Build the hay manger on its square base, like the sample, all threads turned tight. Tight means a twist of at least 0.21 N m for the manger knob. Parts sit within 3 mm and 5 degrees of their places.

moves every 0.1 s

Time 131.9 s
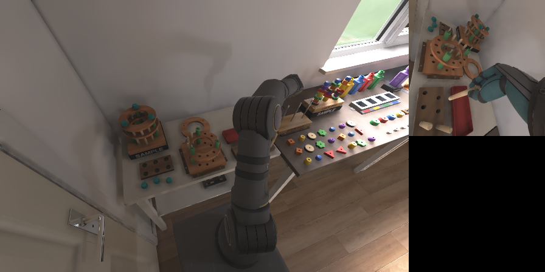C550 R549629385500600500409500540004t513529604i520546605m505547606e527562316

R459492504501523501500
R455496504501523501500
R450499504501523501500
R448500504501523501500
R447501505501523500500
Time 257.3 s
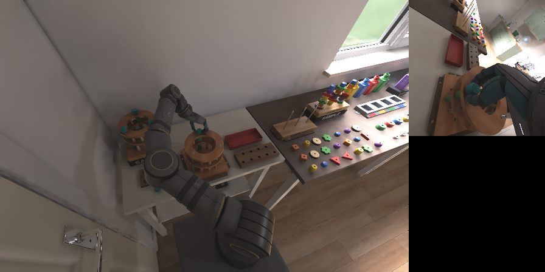C550 R493644379500600500597500476027t511520604i520560606m505559606e471599305

R501499500500440500500t501494500m500508499
R501499499500432500500i500502499m500504500e484478442
R501499499500429499500
R501499499501428499500m500499500
R502500500501428499500t501500500
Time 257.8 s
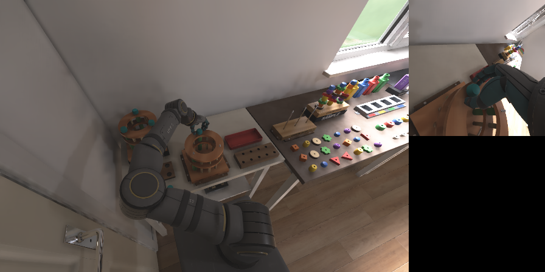C550 R493644379499600499578502562038t512514604i520564605m505565605e467589284

R502501500501430500500
R503502500501432500500
R502502500501436500500
R500498500502440500500e600440531
R498496501502443500500
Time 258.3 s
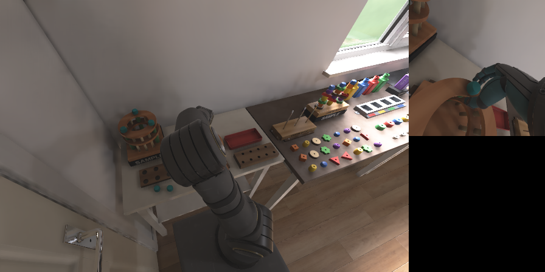C550 R493646379500600497488503599037t513514604i520564605m505562604e495556288

R498495502502440501500m501503502
R499494503502435501500
R500495504502430502500
R500496503501428502500
R500499502500427502500m500499500
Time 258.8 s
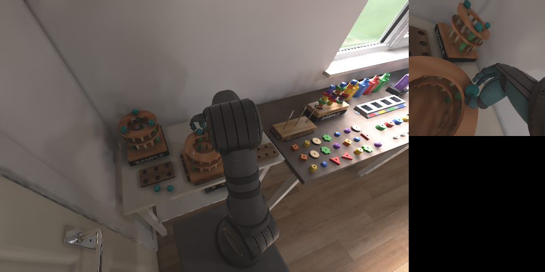C550 R493644379501600500414501550038t513514604i520564605m505565606e513554301

R501500501499427502500e497533550
R502501500499427501500
R502501500499428501500
R502501500499428501500
R502500499499429501500
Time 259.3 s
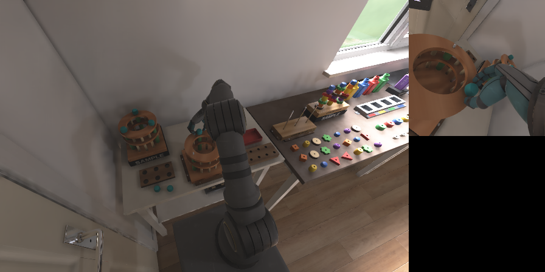C550 R493644379500600500412500452038t513514604i520564605m505564606e512569320

R501500499499434500500
R501500500500443500500e490538521
R500500500500461500500
hold
hold
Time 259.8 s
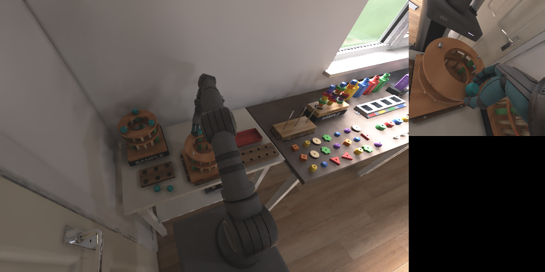C550 R493644379500600500457500410038t513514604i520564605m505564606e509582328

R501499500500498500500
hold
hold
R500500500500501500500t500504500i500496500m500494499
R500500500500502500500
R501500500500503500500t500504500i500496500m500495500
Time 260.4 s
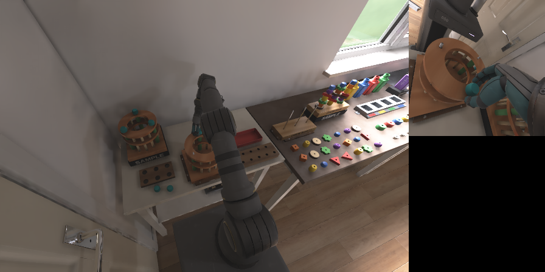C550 R493644379500600500458500409032t513516604i520562605m505560605e509582328

R501500500500504500500t500504500i500496500m500496500
R501500500500504500500i500496500m500496500
R500499500500504500500t500503500i500496500m500495500
R500499500500505500500t500503500i500496500m500501500
R500499500500508500500t500504500i500496500m500501500
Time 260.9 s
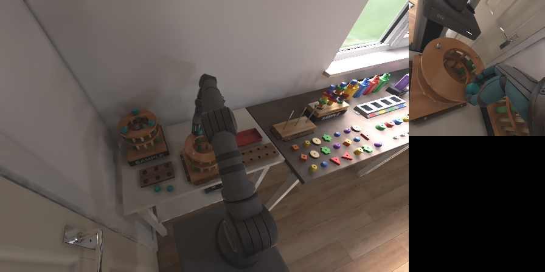C550 R493644379500600499453500412023t513520604i520557605m505556606e510581328

R501500500500513500500i500499500m500497499
R501500500500518500500t501514496i499494498m500491497
R501500500500523500500t502520494i499491497m499489496
R500499500500526500500
R500499501500528500500t503520493i498490497m499487496
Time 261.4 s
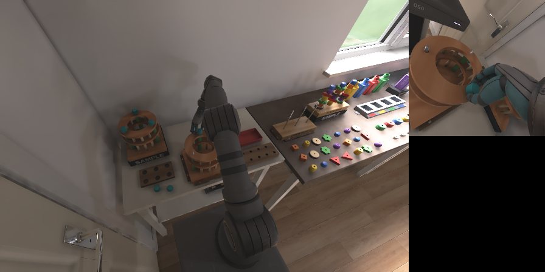C550 R493644379500600499432500427020t512523604i520555605m505556605e511577326

R500499501500528500500t504523492i498488497m500486495
R500499501500528500500t504526490i498487496m500485494
R500499501500528500500t504527489m499484493e500483486
R500499501500528500500t505527489
R500499501500528500500
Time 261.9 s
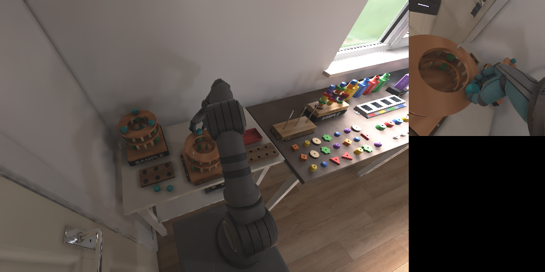C550 R493644379500600499409500458019t511523604i521554605m506555605e512569321

R500499501500528500500
R500499501500528500500
R500499501500528500500
R500499501500528500500
R500499501500528500500
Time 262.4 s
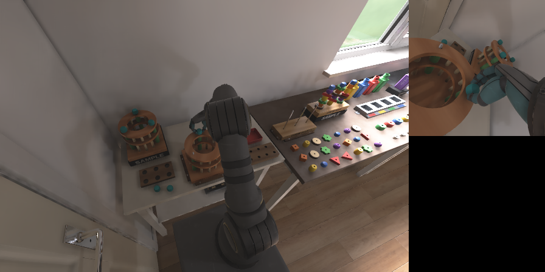C550 R493644379500600499400500496019t511523604i521554605m506555605e513563314

R500499501500528500500
R501499501500528500500t507527488
R501499501500528499500
R501499501500528499500e497488481
R501499501500528499500
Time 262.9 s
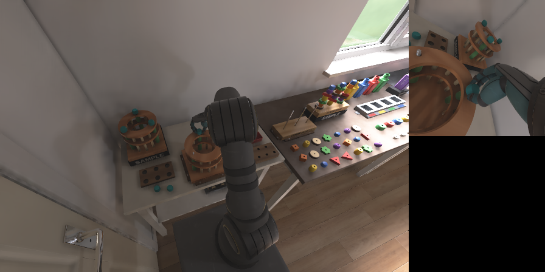C550 R493644379500600499406500535018t510523604i521554605m505555605e513557307

R501499501500525500500
R500499501500520500500t510527489i496487495
R501499501500515500500
R501499501500511500500
R501499501500510500500
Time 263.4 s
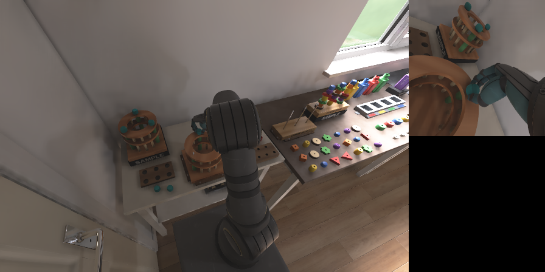C550 R493644379499600499419500559018t510523604i521554605m505555605e513554301

R501499501500510500500
R501499501500510499500
R501499501500510499500
R501499501500510500500t511527489i497486495
R501499501500510500500
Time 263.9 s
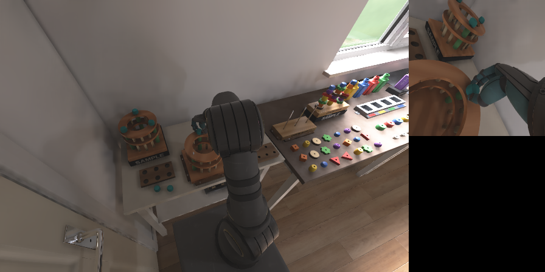C550 R493644379500600499427500569018t510523604i520554605m505555605e513553299

R501499501500510500500
R501499501500510500500
R501499501500510500500t512528489
R501499501500510500500
R501500501500500500500
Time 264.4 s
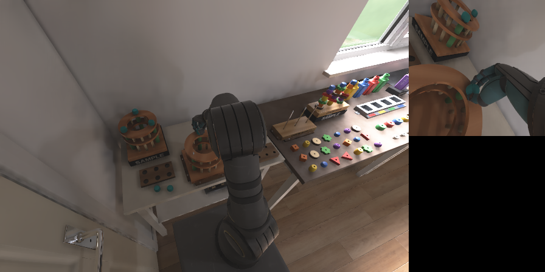C550 R493644379499600499436500577018t511523604i521554605m505555605e513552297

hold
hold
R499500499
hold
Rt509527489m499488495
R499500499500499500500t505514496i499493498m500494498
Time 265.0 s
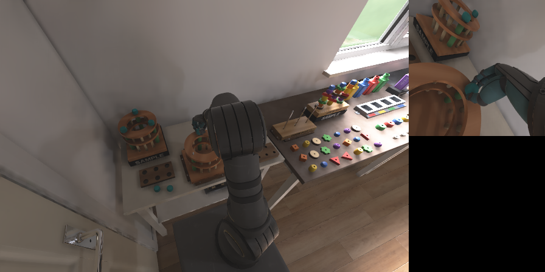C550 R493644379499600500435500576018t513523604i520555605m504553605e513553297

R499500499500498500500t500499500i500501500m501500500
R499500499500497500500m501501500
R499500499500496500500t500499500i500501500m500502500
R499500499499496500500t501499500i500502500m500502500
Rt501497500i500503500m500503500
